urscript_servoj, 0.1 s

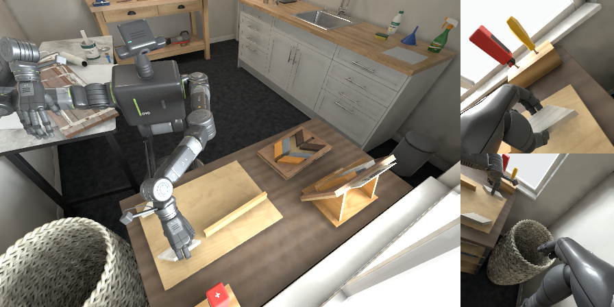R joints 144 75 -71 127 -73 109 -126, 328 -303 314, 0 0 -100, 100 0 0, 96, tips 15 -12 123, 21 106 124, 4 106 125, -13 107 122, -28 104 102. L joints 106 -3 -97 36 64 -72 66, 747 33 69, 1 0 -100, -93 -36 -1, 33, tips 15 -21 124, 23 -70 125, 6 -70 126, -9 -41 58, -21 -40 53. Torso joints 158. Base. Camera 1029 107 794, -65 20 -73, 26 96 3
servoj([2.5193, 1.3139, -1.2359, 2.2085, -1.2818, 1.8996, -2.1954]) # right
rq_move(0) # right
set_thumb([0.015, -0.012, 0.123]) # right
set_index([0.021, 0.106, 0.124]) # right
set_middle([0.004, 0.106, 0.125]) # right
set_ring([-0.013, 0.107, 0.122]) # right
set_little([-0.028, 0.104, 0.102]) # right
servoj([1.8453, -0.0537, -1.6927, 0.6319, 1.1253, -1.2500, 1.1560]) # left
rq_move(167) # left
set_thumb([0.015, -0.021, 0.124]) # left
set_index([0.023, -0.070, 0.125]) # left
set_middle([0.006, -0.070, 0.126]) # left
set_ring([-0.009, -0.041, 0.058]) # left
set_little([-0.021, -0.040, 0.053]) # left
set_torso([0.158])
set_base([0.000, 0.000, 0.0000])

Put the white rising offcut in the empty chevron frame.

servoj([2.5194, 1.3117, -1.2362, 2.2092, -1.2818, 1.8996, -2.1931]) # right
servoj([1.9018, 0.0967, -1.6769, 0.8770, 1.1180, -1.3513, 1.2582]) # left
rq_move(206) # left
set_thumb([0.016, -0.039, 0.120]) # left
set_index([0.022, -0.061, 0.123]) # left
set_middle([0.005, -0.061, 0.123]) # left
set_ring([-0.010, -0.041, 0.057]) # left
set_little([-0.021, -0.040, 0.052]) # left
set_base([0.000, 0.000, 0.0002])
